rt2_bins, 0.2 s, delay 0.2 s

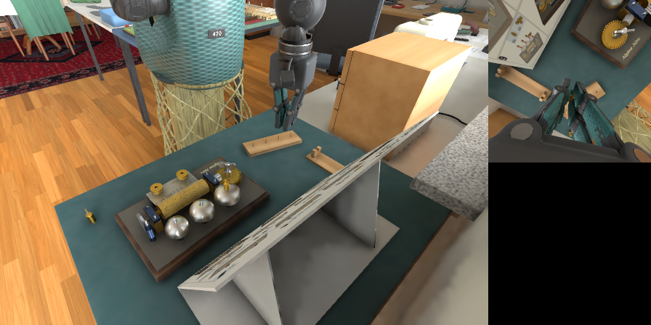R 651 -27 150, -1 0 -100, -87 -49 1, 7. Base. Camera 1069 -358 470, -67 35 -65, 47 88 -1

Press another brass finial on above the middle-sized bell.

0 141 91 128 128 127 128 255 128 128 128
